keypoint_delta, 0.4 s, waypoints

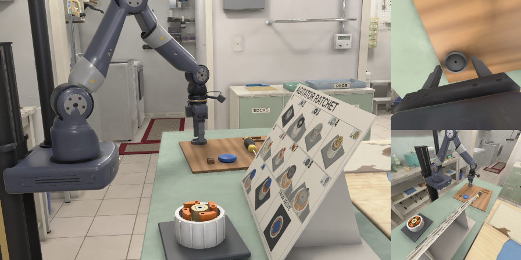R 2 354 1383, 0 100 0, 20 0 -98, 73. Base. Camera 1269, -1 23 97, 100 3 0

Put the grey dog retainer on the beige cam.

R499512500501501500501501500
